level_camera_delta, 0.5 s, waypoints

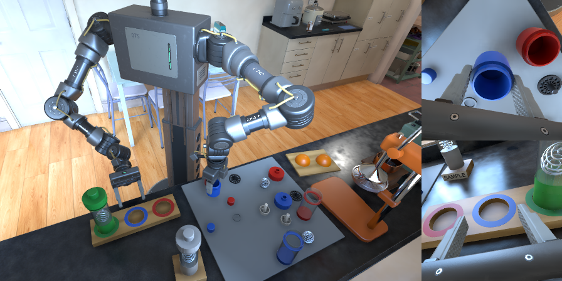R -259 778 551, 41 35 -84, -90 0 -44, 74. L 50 745 607, 0 100 0, 51 0 86, 56. Base. Camera 835, 3 65 76, 100 -5 0

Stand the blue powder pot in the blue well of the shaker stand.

R500500500 L384494454500480500494
